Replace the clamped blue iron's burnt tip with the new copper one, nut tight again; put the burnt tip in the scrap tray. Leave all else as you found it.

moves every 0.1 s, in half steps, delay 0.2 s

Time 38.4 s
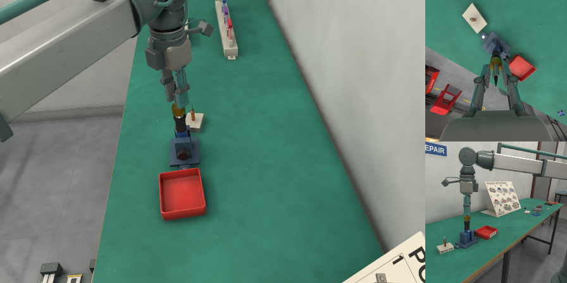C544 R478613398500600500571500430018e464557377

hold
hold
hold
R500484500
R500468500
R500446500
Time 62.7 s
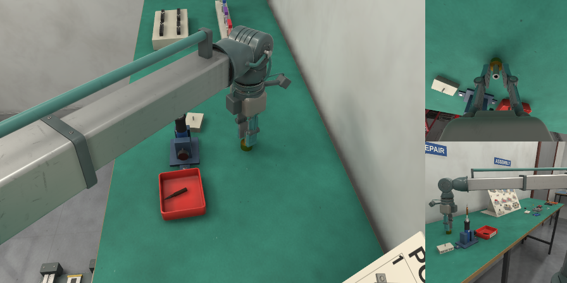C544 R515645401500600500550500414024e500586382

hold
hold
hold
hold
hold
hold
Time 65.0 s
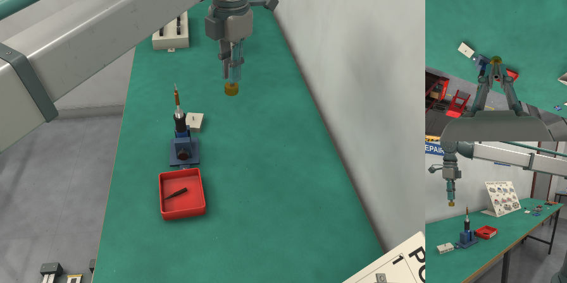C544 R505599400500600500560500420011e491547381

R385464491500490500500
R394486492500492500500
R422506492
R453518497498496501500
R480520498
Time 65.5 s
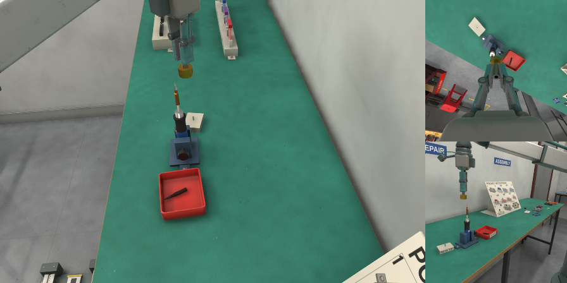C544 R482588399500600500566500425011e470535378

R494516501
hold
hold
hold
R502512499
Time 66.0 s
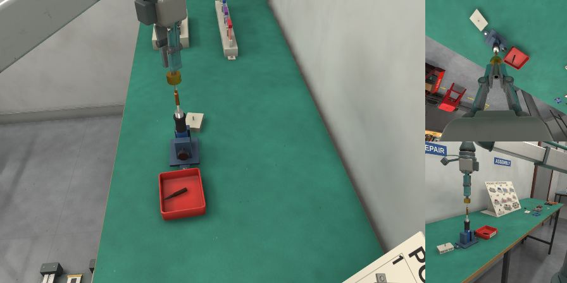C544 R478591398500600499567500426011e464538378

R502526499
R500542500
R500546500
R500542500
R500534500
R500532500
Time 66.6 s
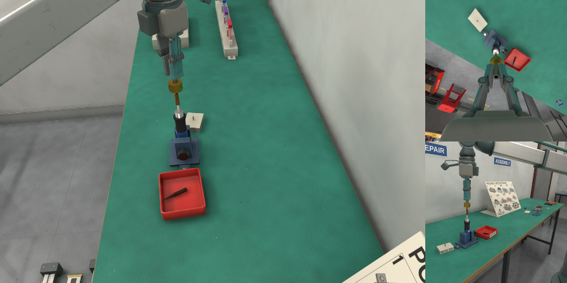C544 R478597398500600499567500426011e464543378

R500534500
R500540500
R500544500
R499542498
R499538498
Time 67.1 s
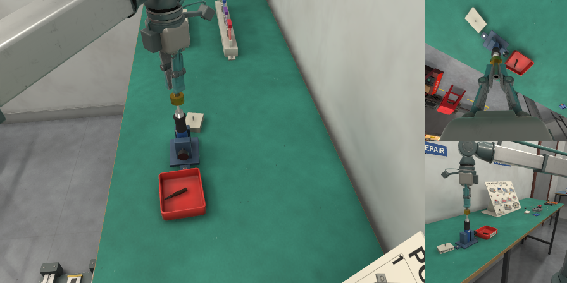C544 R478605398500600499567500426011e464551378

R500528500
R500518500
hold
hold
hold
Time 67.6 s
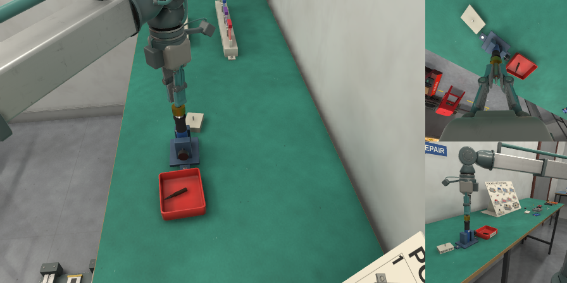C544 R478613398500600499567500426011e464557378

R500502500502500499525
hold
hold
hold
hold
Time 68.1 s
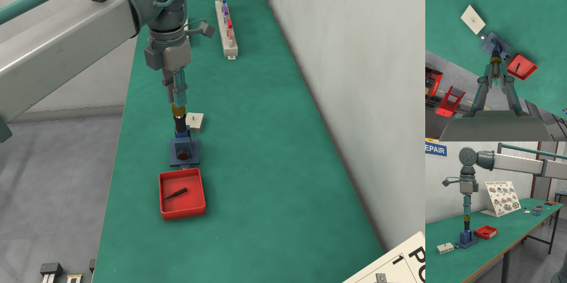C544 R478613398500600500567500426018e464558377

hold
R500506500500498500500
R501516502500496500500
R501526502500494500500
R501532502500492500500
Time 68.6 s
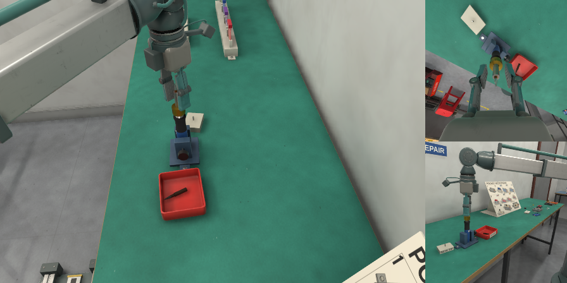C544 R478614398500600500567500426036e464558377

R500528500500492500500
hold
hold
R500502500
R500500500500500500481
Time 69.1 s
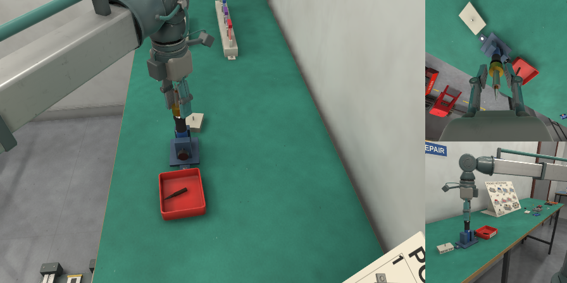C544 R478619398500600500571500429037e464563377

hold
R500500500
hold
hold
hold
hold
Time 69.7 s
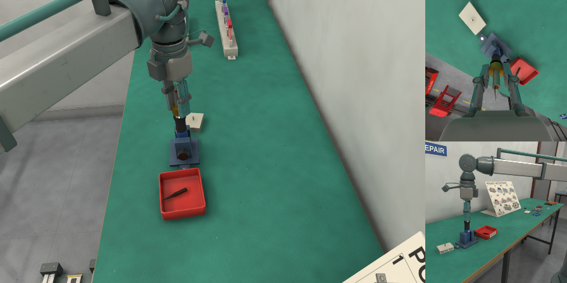C544 R478619398500600500571500429027e464563377

hold
R500500500500546500500
R500500500500594500500
R500500500500628500500
R500500500500636500500
R500500500501638502500
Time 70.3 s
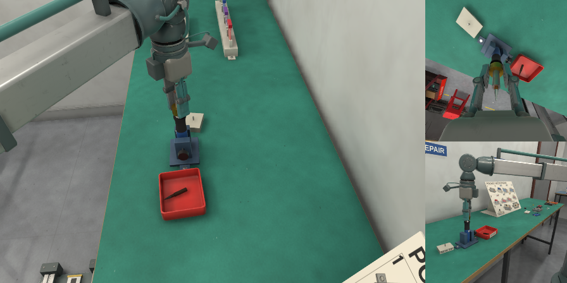C544 R478619398500600500553500415027e464563377

R500500500501640502500
R500500500500640500500
R500500500500640500500
R500500500500640500500
R500500500500640500500
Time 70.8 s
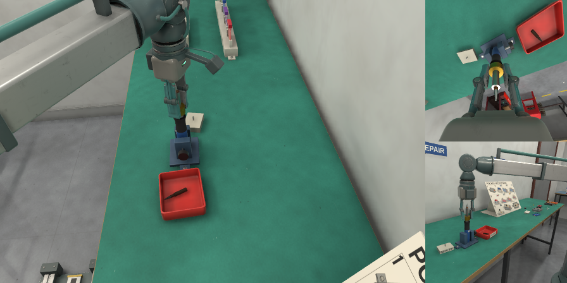C544 R478619398500600500455500411027e464563377

R500500500500640500500
R500500500500640500500
R500500500500640500500
R500500500500640500500
R500500500500640500500
